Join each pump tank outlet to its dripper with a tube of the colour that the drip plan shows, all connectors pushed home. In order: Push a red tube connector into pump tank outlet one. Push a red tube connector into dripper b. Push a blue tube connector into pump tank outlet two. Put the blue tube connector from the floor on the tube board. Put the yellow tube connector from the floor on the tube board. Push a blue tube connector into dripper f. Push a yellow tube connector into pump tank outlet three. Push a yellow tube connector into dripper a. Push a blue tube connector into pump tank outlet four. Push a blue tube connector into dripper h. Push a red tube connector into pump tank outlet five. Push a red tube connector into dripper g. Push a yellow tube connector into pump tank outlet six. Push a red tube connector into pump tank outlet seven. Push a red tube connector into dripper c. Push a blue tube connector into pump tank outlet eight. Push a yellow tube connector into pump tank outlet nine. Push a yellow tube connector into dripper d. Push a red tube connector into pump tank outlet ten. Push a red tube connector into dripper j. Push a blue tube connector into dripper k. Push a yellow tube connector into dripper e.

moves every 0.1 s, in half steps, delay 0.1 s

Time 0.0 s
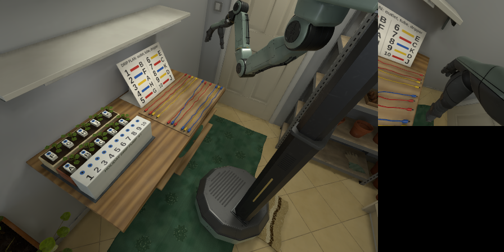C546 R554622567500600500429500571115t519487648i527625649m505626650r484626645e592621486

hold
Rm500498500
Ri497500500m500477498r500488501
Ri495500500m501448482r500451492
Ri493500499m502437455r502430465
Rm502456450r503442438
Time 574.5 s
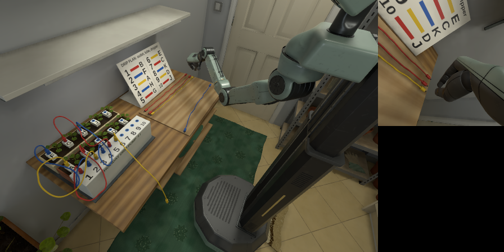C546 R520676577520588544419490557000t520545648i522568650m508552590r487548580e563652463

B538500500
B527500500
B514500500
hold
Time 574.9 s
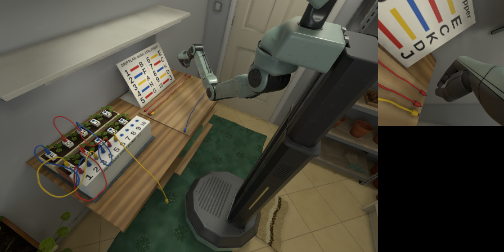C546 R506676585520588543419490557000t520545648i522568650m508552590r487548580e552652469

hold
hold
hold
R498508500
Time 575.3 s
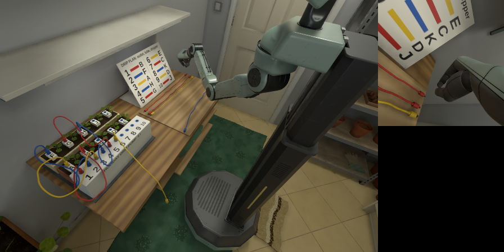C546 R507676584520588544419490557000t520545648i522568650m508552590r487548580e552652469

R502534500500494500500
R504564497500488500500
R504578497500486500500
R502574498500488500500
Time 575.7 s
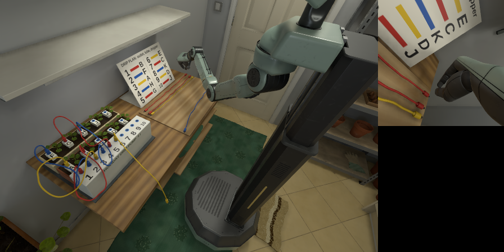C546 R507685584517588544415490552000t520545648i522568650m508552590r487548580e554654467

R502558500500492500500
R500540502
R499518515502498500500
R497504527
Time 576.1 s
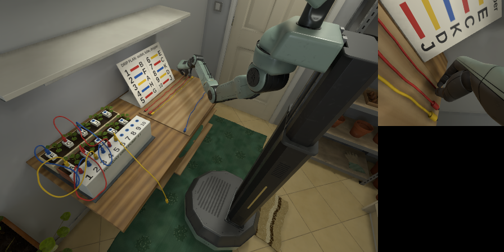C546 R507697585515588545413490548000t520545648i522568650m508552590r487548580e555654468

R503500536
R508500539500498500500
R514500538502498500500
R516500538
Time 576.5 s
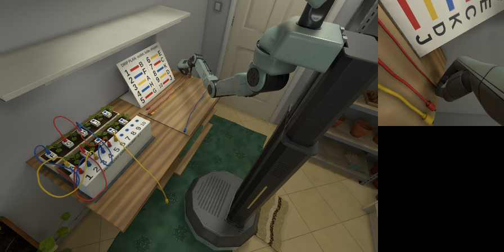C546 R508697593515587546412490547000t520545648i522568650m508552590r487548580e555646475

R518502535
R514504530t500497500i500502500
R510504516t500493500i499506500
R503498505t500491500i499509500
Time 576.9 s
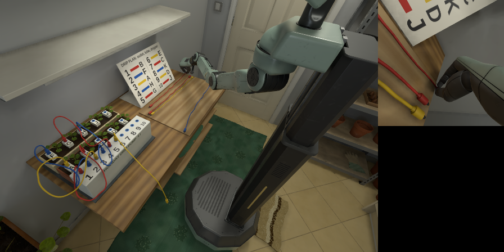C546 R511698600515587546412490547000t519544648i522569650m508552590r487548580e555639481

Rt500490500i499510500
R500498500
hold
hold
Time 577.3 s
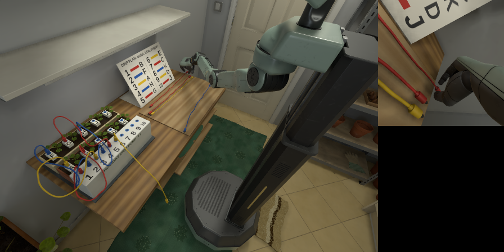C546 R512698600515587547412490547013t519533648i521579650m508553590r487548580e555639481

hold
R500498500
R500494502
R503490505
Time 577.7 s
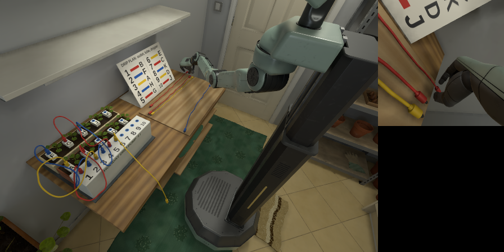C546 R512697600515587547412490547014t519533648i521579650m508553590r487548580e555638481

R503492505
hold
hold
hold
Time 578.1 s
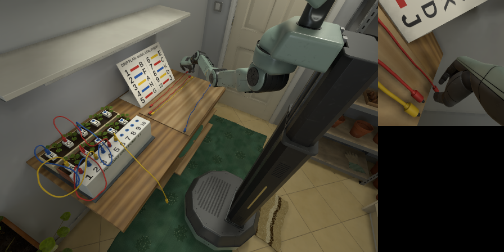C546 R512696601515587547412490547014t519532648i521579650m508553590r487548580e555638482

hold
hold
R502498498
hold
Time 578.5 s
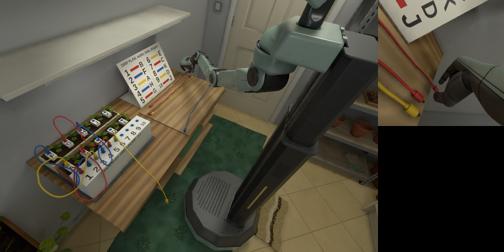C546 R512696601515587547412490547014t519532648i521579650m508553590r487548580e556638481

R500500500
hold
R500500500
R500504498505500495500
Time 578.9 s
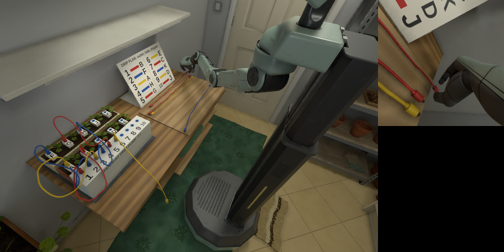C546 R512696601515587547412490547014t519532648i521579650m508553590r487548580e556638481

R498506498516500488500
R496508499521500483500
R496510499523502481500
R496510499523502481500
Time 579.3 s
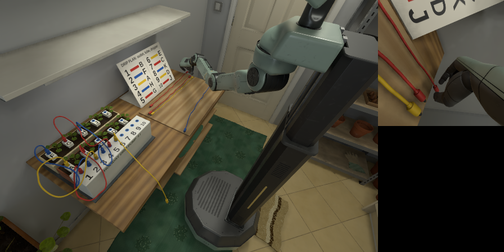C546 R512697601523579556412493546014t519532648i521579650m508553590r487548580e553644476

R498512498522502479500
R496512499523502481500
R496510499523502481500
R498508498517502484500
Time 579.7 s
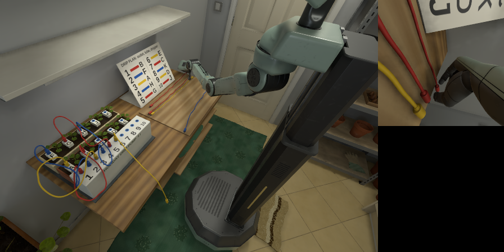C546 R512699602535565568412498547014t519532648i521579650m508553590r487548580e550649471

hold
R500500500
hold
hold
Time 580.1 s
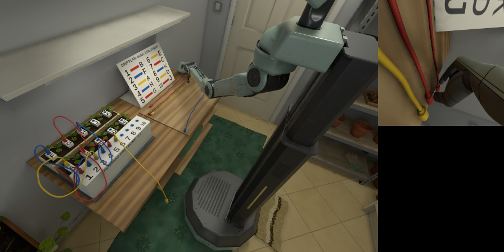C546 R512700602539559571412500547014t519532648i521579650m508553590r487548580e550649470

R500504500
R500508500t500504499i500496499m500500499r500500499
R500506500t500501500i500499500m501500500r500500499
Rt500503500i500496500m500500501r500499500
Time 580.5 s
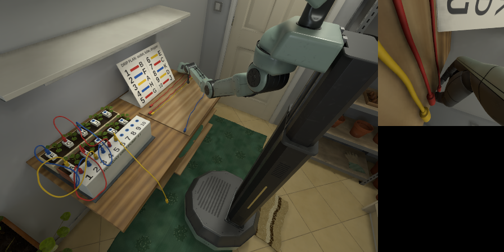C546 R512701602539559571412500547011t519534648i521577650m508552589r487549579e550649471

Rt500502501m500500501r500500501
Rt500503500i500496500
Rt500503500i501496500
Rt500504500i501496500
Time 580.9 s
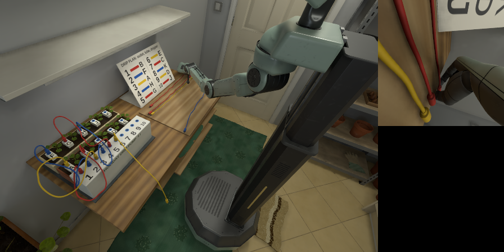C546 R512701602539559571412500547007t520537648i521573650m508552590r487548580e550649471

Ri501496500
Rt500504500i500496500
Rt500504500i500496500
Rt500502499i500498499m500500499r500500499
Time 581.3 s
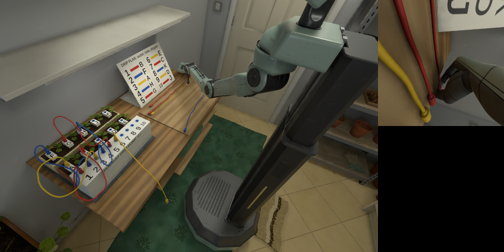C546 R512701602539559571412500547002t520540649i521570651m508552590r487548580e550649471

Rt501506498i501494498m500500496r500500497
Rt500507498r500500496
Ri501493498m500500496r500500496
Rt500507498m500500496r500500496
